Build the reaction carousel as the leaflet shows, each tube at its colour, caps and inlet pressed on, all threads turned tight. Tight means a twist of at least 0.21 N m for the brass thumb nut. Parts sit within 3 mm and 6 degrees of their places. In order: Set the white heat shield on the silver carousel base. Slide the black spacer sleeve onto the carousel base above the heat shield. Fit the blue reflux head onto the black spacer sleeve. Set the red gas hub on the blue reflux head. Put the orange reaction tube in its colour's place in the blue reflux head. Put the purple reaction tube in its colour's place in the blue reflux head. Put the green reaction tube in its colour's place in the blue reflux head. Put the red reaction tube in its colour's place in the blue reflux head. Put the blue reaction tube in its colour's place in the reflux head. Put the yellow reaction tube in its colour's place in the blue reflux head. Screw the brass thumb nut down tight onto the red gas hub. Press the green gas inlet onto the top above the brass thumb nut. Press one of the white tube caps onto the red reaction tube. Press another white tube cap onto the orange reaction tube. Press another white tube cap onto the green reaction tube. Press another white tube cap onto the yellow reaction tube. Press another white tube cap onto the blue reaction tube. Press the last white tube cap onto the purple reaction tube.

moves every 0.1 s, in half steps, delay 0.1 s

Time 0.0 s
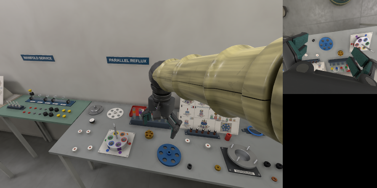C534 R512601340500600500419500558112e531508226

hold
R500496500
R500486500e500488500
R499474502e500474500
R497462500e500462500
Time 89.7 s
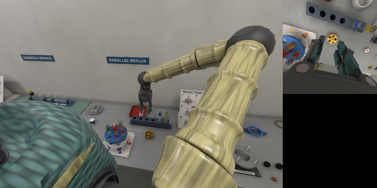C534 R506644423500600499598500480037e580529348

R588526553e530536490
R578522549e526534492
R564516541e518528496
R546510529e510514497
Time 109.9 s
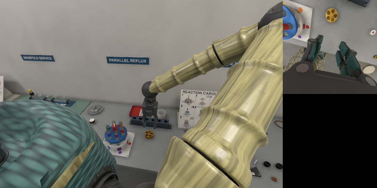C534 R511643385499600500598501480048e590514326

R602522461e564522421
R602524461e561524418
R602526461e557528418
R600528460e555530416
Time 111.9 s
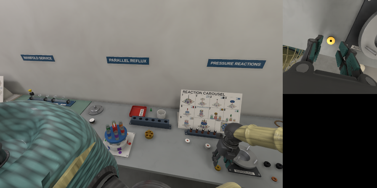C534 R601680349500600500598500480048e625549256

hold
hold
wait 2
R496498502
hold
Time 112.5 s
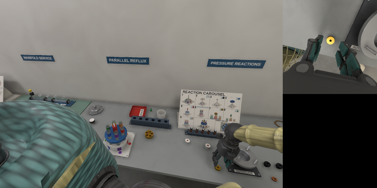C534 R601679349500600500598500480048e625549256

hold
hold
R502522501
R504544501
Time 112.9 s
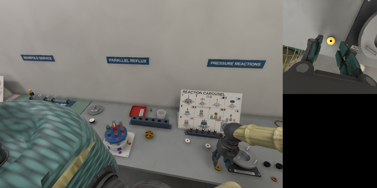C534 R600680349500600500598500480048e625549258

R503550502e503514530
R502542501
R501536498
R498530499
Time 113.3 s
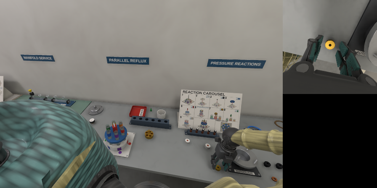C534 R601690349500600500598500480048e625551265

R497518500
hold
hold
R498498499500500500466
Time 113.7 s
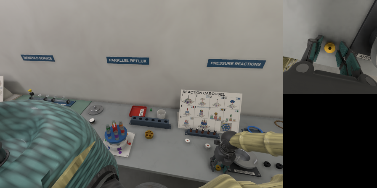C534 R601694349500600500598500480048e625552267

hold
hold
hold
hold
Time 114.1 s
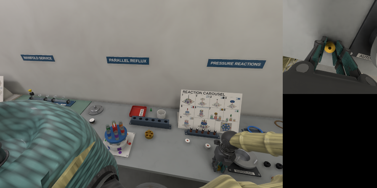C534 R601694349500600500598500480027e625552267

hold
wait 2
R497474500
R490450503e499488472
R464432511500496500500e496478482
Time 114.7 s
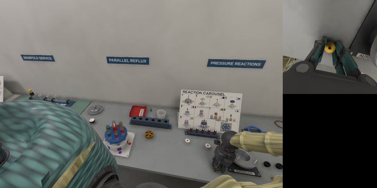C534 R601690349500600500598500480026e625550263

R438426519500490500500e492468504
R420430527500484500500e488458529
R410440530500480500500e485458546
R404446531499478502500e483458560
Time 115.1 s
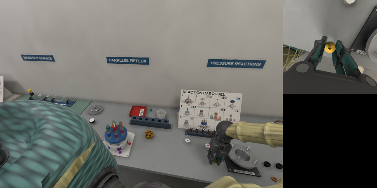C534 R587676354500600501599500488026e623542268

R404448531499478502500e480458563
R403452530499478502500e477458568
R402456531500478500500e473460572
R402458531500478500500e469458574
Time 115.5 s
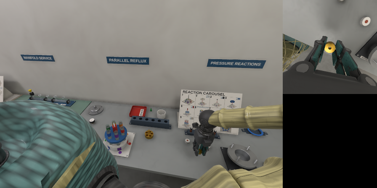C534 R567665360500600500600500505026e618533283

R400458530500478503500e465462576
R402460531500478503500e462464577
R400460533500478503500e457462578
R400462533500478500500e453466580
